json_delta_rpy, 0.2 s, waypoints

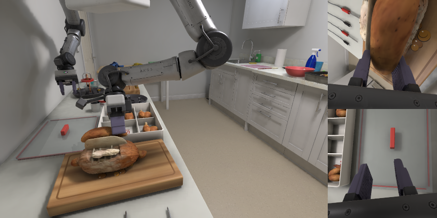R 112 -202 167, 41 56 -72, 81 -59 0, 40. L 248 244 131, 40 43 -81, -55 -59 -59, 38. Base. Camera 599 613 393, -80 -47 -36, -51 86 -1

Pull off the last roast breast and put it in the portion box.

{"right": {"position": {"x": -0.3, "y": -0.1, "z": 0.0}}, "left": {"position": {"x": -2.6, "y": -1.8, "z": 2.0}, "grip": 0.34}, "base": {"forward": 0.0, "left": 0.1, "turn_left": 0.0}}
